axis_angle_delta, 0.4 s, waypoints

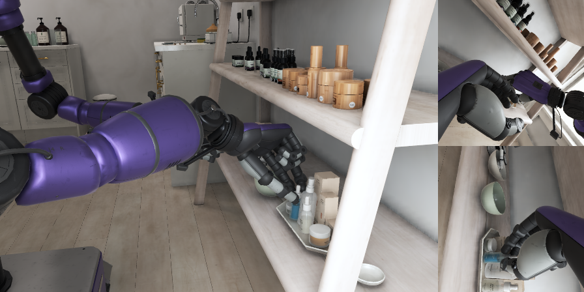R 907 -144 84, 58 -30 -76, 59 80 14, 11, tips 26 63 218, 42 98 219, 11 103 219, -17 70 110, -37 69 99. L 689 50 170, -9 -99 -13, -99 10 -7, 42, tips 26 -48 218, 41 -115 220, 11 -116 219, -17 -70 116, -38 -68 104. Camera 567 -1000 487, 16 94 -29, 98 -17 -3

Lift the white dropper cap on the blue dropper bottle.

right position: -0.7 0.3 1.4; gripper: 0.0; thumb: 0.1 1.1 -0.3; index: -0.1 -0.5 -0.1; middle: -0.1 -0.6 -0.3; ring: -0.1 0.2 -0.8; little: 0.0 0.2 -0.7
left position: 0.0 0.0 0.0; gripper: 4.2; thumb: 0.0 0.0 0.0; index: 0.0 0.0 0.0; middle: 0.0 0.0 0.0; ring: 0.0 0.0 0.0; little: 0.0 0.0 0.0
